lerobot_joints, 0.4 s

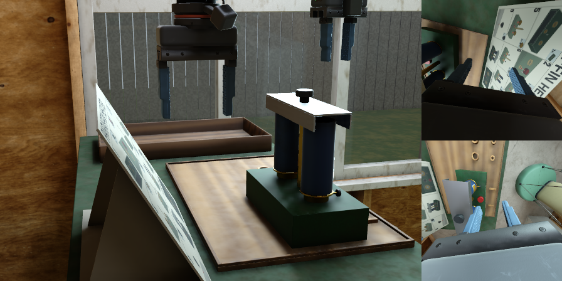R joints 120 11 -102 101 -63 79 131, 640 186 312, 1 1 -100, -73 -68 -1, 45. L joints 113 57 -110 84 101 -91 -41, 854 513 256, 0 0 -100, 91 42 1, 83. Torso joints 613. Camera 690 1214 388, 19 -95 -24, -98 -20 -1
{"right_j1.pos": 119.7, "right_j2.pos": 10.8, "right_j3.pos": -102.3, "right_j4.pos": 100.7, "right_j5.pos": -63.0, "right_j6.pos": 78.7, "right_j7.pos": 131.4, "right_grip.pos": 41, "left_j1.pos": 113.1, "left_j2.pos": 57.4, "left_j3.pos": -109.9, "left_j4.pos": 83.8, "left_j5.pos": 101.4, "left_j6.pos": -90.6, "left_j7.pos": -40.7, "left_grip.pos": 75, "t1.pos": 613.0}

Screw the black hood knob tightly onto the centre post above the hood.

{"right_j1.pos": 120.6, "right_j2.pos": 15.2, "right_j3.pos": -102.3, "right_j4.pos": 106.2, "right_j5.pos": -62.8, "right_j6.pos": 78.8, "right_j7.pos": 132.4, "right_grip.pos": 41, "left_j1.pos": 113.0, "left_j2.pos": 57.4, "left_j3.pos": -109.9, "left_j4.pos": 83.6, "left_j5.pos": 101.4, "left_j6.pos": -90.5, "left_j7.pos": -40.9, "left_grip.pos": 75, "t1.pos": 613.0}
